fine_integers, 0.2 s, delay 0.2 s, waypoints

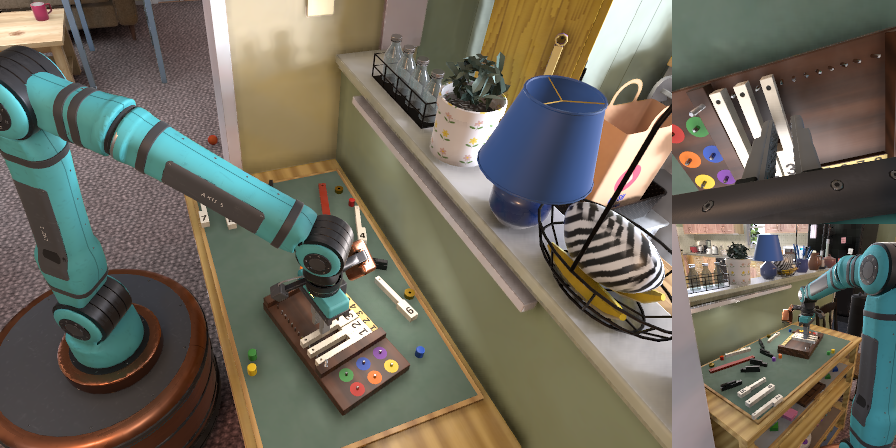R 646 25 70, 0 0 -100, -79 62 0, 16. Camera 805 -502 863, -19 70 -68, 95 31 5
64569,2546,7006,-13708,28256,20,1612

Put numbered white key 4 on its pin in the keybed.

64329,7937,8625,-9017,29932,-3,1612
